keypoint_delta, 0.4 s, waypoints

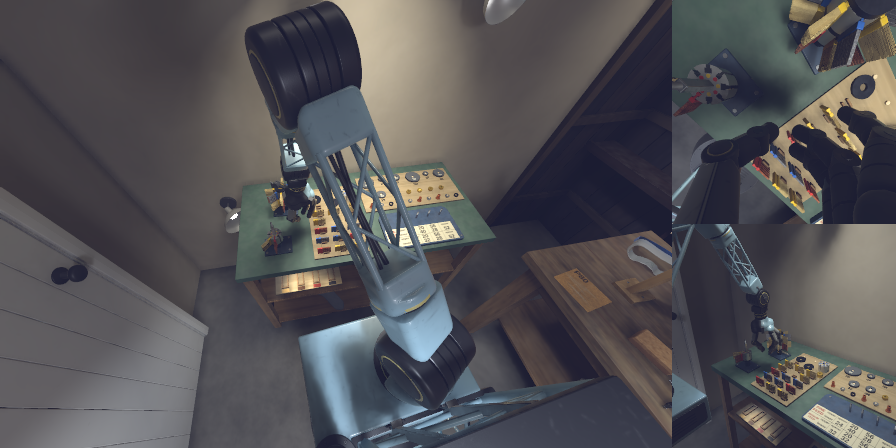R -148 762 649, -7 99 13, 51 -8 86, 17, tips 0 -19 176, 30 79 178, 0 21 178, -30 19 178. Camera 904, 0 79 62, 100 0 0

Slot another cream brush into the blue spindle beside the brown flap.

R552518565503500493473500493t500500500i500501500m500500500r500500500
